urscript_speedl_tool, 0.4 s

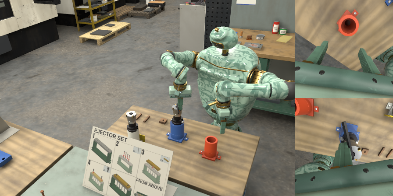R 127 800 1217, 0 100 1, -100 0 4, 0. L 312 837 1082, -1 100 -2, 1 2 100, 74. Base. Camera 1035, -3 52 86, 100 6 0

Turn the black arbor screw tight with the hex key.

speedl(in_tool([-0.146, 0.085, -0.001, 0.00, 0.00, 0.00]), a=5) # right
rq_move(255) # right
speedl(in_tool([0.000, 0.000, 0.000, 0.00, 0.00, 0.00]), a=5) # left
rq_move(84) # left
set_base([0.000, 0.000, 0.000])
